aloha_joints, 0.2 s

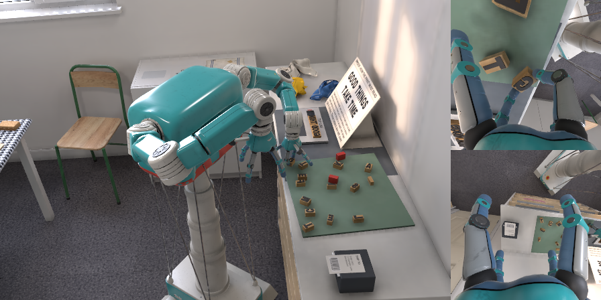R joints 99 53 -60 90 -72 110 154, 446 -183 439, -1 0 -100, 0 100 0, 126, tips 0 -73 123, 72 0 123, 0 72 123, -72 0 123. L joints 4 66 -32 133 -124 89 -31, 246 343 43, -5 -1 -100, 11 -99 0, 35, tips 0 23 123, 95 0 110, 0 -25 123, -94 0 110. Torso joints 546. Base. Camera 1057 -1093 1288, -52 63 -58, 80 59 -8
[0.074, 1.144, -0.561, 2.323, -2.164, 1.561, -0.538, 0.28, 0.000, 0.023, 0.123, 0.095, 0.000, 0.110, 0.000, -0.025, 0.123, -0.094, 0.000, 0.110, 1.729, 0.918, -1.040, 1.578, -1.249, 1.919, 2.692, 1.00, 0.000, -0.073, 0.123, 0.072, 0.000, 0.123, 0.000, 0.072, 0.123, -0.072, 0.000, 0.123, 0.546, 0.000, 0.000, 0.000]

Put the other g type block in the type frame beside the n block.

[0.087, 1.171, -0.530, 2.359, -2.115, 1.586, -0.518, 0.16, 0.000, 0.022, 0.122, 0.092, 0.000, 0.112, 0.000, -0.022, 0.122, -0.094, 0.000, 0.111, 1.729, 0.918, -1.040, 1.577, -1.249, 1.919, 2.692, 1.00, 0.000, -0.073, 0.123, 0.072, 0.000, 0.123, 0.000, 0.072, 0.123, -0.072, 0.000, 0.123, 0.546, 0.000, 0.000, 0.000]
